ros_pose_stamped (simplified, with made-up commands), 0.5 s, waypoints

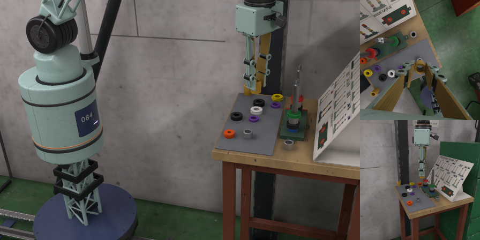R 810 80 1084, -1 -1 -100, -35 -94 1, 31. Base. Camera 1267 -1086 1653, -47 73 -49, 86 51 -5
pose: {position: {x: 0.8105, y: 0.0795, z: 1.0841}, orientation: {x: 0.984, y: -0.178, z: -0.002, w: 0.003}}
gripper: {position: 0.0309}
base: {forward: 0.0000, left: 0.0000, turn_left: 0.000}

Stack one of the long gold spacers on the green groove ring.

pose: {position: {x: 0.8890, y: 0.1570, z: 1.1218}, orientation: {x: 0.974, y: -0.226, z: -0.002, w: 0.001}}
gripper: {position: 0.0251}
